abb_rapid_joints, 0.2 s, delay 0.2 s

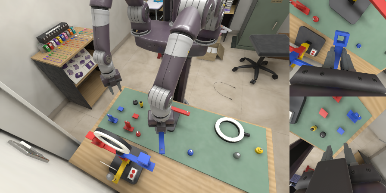R joints 0 25 38 91 0 27 -49, 437 -190 196, 0 0 -100, 76 -65 0, 36. L joints -6 52 15 64 0 48 30, 574 133 210, 2 0 -100, -39 92 -1, 21. Torso joints 838. Base. Camera 809 227 765, -53 -33 -78, -41 90 -11
T_ROB_R: MoveAbsJ [0.0,24.6,37.9,90.9,-0.4,26.6,-49.3], vmax, fine, tool0;
T_ROB_R: g_MoveTo 36.1;
T_ROB_L: MoveAbsJ [-6.3,51.9,15.4,64.0,-0.2,47.5,29.7], vmax, fine, tool0;
T_ROB_L: g_MoveTo 20.9;
Set_torso [837.6];
Set_base [0.0,0.0,0.0];

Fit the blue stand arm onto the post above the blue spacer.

T_ROB_R: MoveAbsJ [0.0,24.6,37.9,90.9,-0.4,26.5,-49.3], vmax, fine, tool0;
T_ROB_L: MoveAbsJ [-9.1,39.3,18.4,75.2,-0.1,46.7,-3.5], vmax, fine, tool0;
T_ROB_L: g_MoveTo 0.0;
Set_base [-0.1,0.1,0.0];
